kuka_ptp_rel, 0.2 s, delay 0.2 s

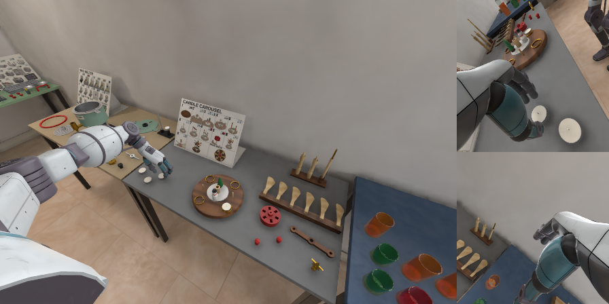R joints 1 113 15 120 91 -56 42, 560 -410 1331, 0 0 -100, 100 0 0, 119, tips 21 -14 152, 30 130 154, 6 130 155. L joints 52 57 -57 54 115 -78 -109, 619 565 827, 5 -3 -100, -1 100 -3, 49, tips 21 -23 153, 34 -93 155, 9 -93 154. Torso joints 568. Base. Head 18 42. Camera 107 26 1555, 71 23 -67, 31 -95 0

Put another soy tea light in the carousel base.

R: PTP_REL {A1 0.08, A2 -0.06, A3 -0.05, A4 0.03, A5 -0.02, A6 -0.04, A7 -0.01}
L: PTP_REL {A1 -0.23, A2 -0.37, A3 0.08, A4 -0.47, A5 -0.11, A6 0.16, A7 -0.33}
L: GRIP(49.0)
